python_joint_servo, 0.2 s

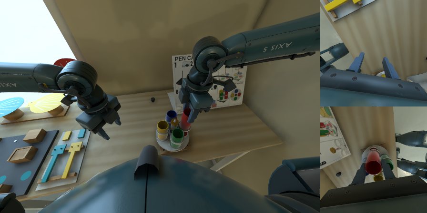R joints 123 40 -114 126 -71 74 -17, 344 -130 168, 1 1 -100, -100 -9 -2, 42. L joints 110 47 -106 132 -81 79 -36, 326 148 134, 1 -1 -100, 88 -48 1, 54. Torso joints 323. Base. Head -5 47. Camera 109 -7 471, 68 -6 -73, -9 -100 0
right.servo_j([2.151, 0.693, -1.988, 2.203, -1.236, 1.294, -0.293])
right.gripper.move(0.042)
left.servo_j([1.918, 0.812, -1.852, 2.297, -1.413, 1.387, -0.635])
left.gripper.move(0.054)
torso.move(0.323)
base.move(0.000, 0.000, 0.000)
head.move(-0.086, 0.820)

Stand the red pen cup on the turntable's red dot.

right.servo_j([2.110, 0.681, -2.027, 2.216, -1.303, 1.245, -0.268])
right.gripper.move(0.036)
left.servo_j([1.917, 0.811, -1.853, 2.297, -1.414, 1.387, -0.635])
head.move(-0.084, 0.819)
